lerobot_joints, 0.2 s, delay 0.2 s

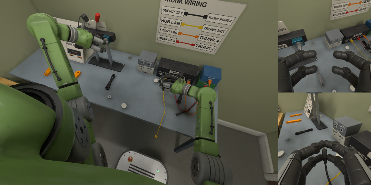R joints -5 -24 80 37 86 -76 36, 572 51 915, 37 86 -36, 92 -40 0, 0, tips 18 -5 145, 18 5 145, -18 11 146, -18 -11 146. L joints 43 -13 96 47 89 -125 89, 545 388 1105, 71 -30 -64, -39 -92 0, 32, tips 18 24 130, 18 -24 131, -18 -24 131, -18 23 131. Torso joints 658. Base. Camera 98 23 1491, 50 19 -84, 35 -94 0
{"right_j1.pos": -5.0, "right_j2.pos": -23.8, "right_j3.pos": 79.6, "right_j4.pos": 37.4, "right_j5.pos": 86.4, "right_j6.pos": -76.3, "right_j7.pos": 35.8, "right_grip.pos": 0, "right_thumb_x.pos": 18.2, "right_thumb_y.pos": -4.7, "right_thumb_z.pos": 144.8, "right_index_x.pos": 18.4, "right_index_y.pos": 4.5, "right_index_z.pos": 145.0, "right_middle_x.pos": -18.4, "right_middle_y.pos": 11.3, "right_middle_z.pos": 145.9, "right_ring_x.pos": -18.4, "right_ring_y.pos": -10.9, "right_ring_z.pos": 146.0, "left_j1.pos": 43.0, "left_j2.pos": -12.8, "left_j3.pos": 96.4, "left_j4.pos": 46.8, "left_j5.pos": 89.1, "left_j6.pos": -124.6, "left_j7.pos": 88.7, "left_grip.pos": 25, "left_thumb_x.pos": 18.4, "left_thumb_y.pos": 23.7, "left_thumb_z.pos": 130.4, "left_index_x.pos": 18.4, "left_index_y.pos": -23.9, "left_index_z.pos": 130.5, "left_middle_x.pos": -18.4, "left_middle_y.pos": -23.7, "left_middle_z.pos": 130.6, "left_ring_x.pos": -18.4, "left_ring_y.pos": 23.3, "left_ring_z.pos": 130.5, "t1.pos": 658.0, "forward.pos": 0.0, "left.pos": 0.0, "turn_left.pos": 0.0}

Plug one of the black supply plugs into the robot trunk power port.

{"right_j1.pos": -5.0, "right_j2.pos": -23.8, "right_j3.pos": 79.6, "right_j4.pos": 37.4, "right_j5.pos": 86.5, "right_j6.pos": -76.3, "right_j7.pos": 35.8, "right_grip.pos": 0, "right_thumb_x.pos": 18.2, "right_thumb_y.pos": 20.7, "right_thumb_z.pos": 127.9, "right_index_x.pos": 18.4, "right_index_y.pos": -32.4, "right_index_z.pos": 117.0, "right_middle_x.pos": -18.4, "right_middle_y.pos": -29.8, "right_middle_z.pos": 117.7, "right_ring_x.pos": -18.4, "right_ring_y.pos": 30.4, "right_ring_z.pos": 117.6, "left_j1.pos": 43.0, "left_j2.pos": -12.9, "left_j3.pos": 96.4, "left_j4.pos": 46.9, "left_j5.pos": 89.0, "left_j6.pos": -124.6, "left_j7.pos": 88.8, "left_grip.pos": 25, "left_thumb_x.pos": 18.4, "left_thumb_y.pos": 23.7, "left_thumb_z.pos": 130.4, "left_index_x.pos": 18.4, "left_index_y.pos": -23.9, "left_index_z.pos": 130.6, "left_middle_x.pos": -18.4, "left_middle_y.pos": -24.0, "left_middle_z.pos": 130.3, "left_ring_x.pos": -18.4, "left_ring_y.pos": 23.1, "left_ring_z.pos": 130.6, "t1.pos": 658.0, "forward.pos": -1.7, "left.pos": 12.2, "turn_left.pos": 0.0}
